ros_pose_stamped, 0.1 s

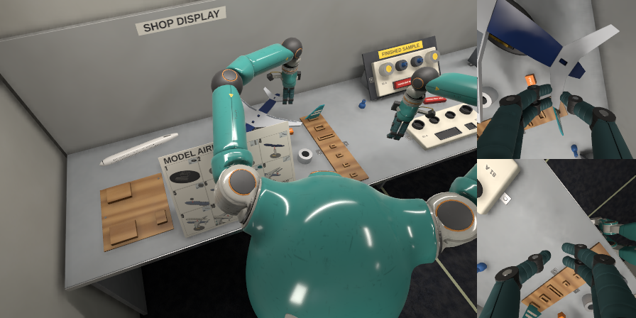R 488 -252 135, 0 0 -100, -99 17 0, 17, tips 0 -17 145, 12 16 147, -12 17 146. L 610 145 140, 9 -3 -100, 99 11 8, 10, tips 0 13 144, 12 -14 146, -12 -13 145. Base. Camera -313 147 930, 59 14 -80, 19 -98 -3
right_pose: {position: {x: 0.4884, y: -0.2516, z: 0.1348}, orientation: {x: -0.644, y: 0.765, z: 0.002, w: 0.001}}
right_gripper: {position: 0.0167}
right_thumb: {thumb_x: 0.0000, thumb_y: -0.0173, thumb_z: 0.1455}
right_index: {index_x: 0.0115, index_y: 0.0164, index_z: 0.1469}
right_middle: {middle_x: -0.0115, middle_y: 0.0166, middle_z: 0.1464}
left_pose: {position: {x: 0.6102, y: 0.1445, z: 0.1397}, orientation: {x: 0.666, y: 0.745, z: 0.017, w: 0.044}}
left_gripper: {position: 0.0096}
left_thumb: {thumb_x: 0.0000, thumb_y: 0.0135, thumb_z: 0.1444}
left_index: {index_x: 0.0115, index_y: -0.0139, index_z: 0.1462}
left_middle: {middle_x: -0.0115, middle_y: -0.0125, middle_z: 0.1455}
base: {forward: 0.0000, left: 0.0000, turn_left: 0.000}

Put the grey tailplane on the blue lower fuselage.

right_pose: {position: {x: 0.4885, y: -0.2517, z: 0.1347}, orientation: {x: -0.644, y: 0.765, z: 0.002, w: 0.001}}
right_gripper: {position: 0.0170}
right_thumb: {thumb_x: 0.0000, thumb_y: -0.0177, thumb_z: 0.1457}
right_index: {index_x: 0.0115, index_y: 0.0161, index_z: 0.1465}
right_middle: {middle_x: -0.0115, middle_y: 0.0169, middle_z: 0.1465}
left_pose: {position: {x: 0.6100, y: 0.1444, z: 0.1365}, orientation: {x: 0.666, y: 0.745, z: 0.016, w: 0.044}}
left_gripper: {position: 0.0000}
left_thumb: {thumb_x: 0.0000, thumb_y: -0.0179, thumb_z: 0.1261}
left_index: {index_x: 0.0115, index_y: 0.0177, index_z: 0.1283}
left_middle: {middle_x: -0.0115, middle_y: 0.0138, middle_z: 0.1310}
base: {forward: 0.0002, left: 0.0000, turn_left: 0.000}
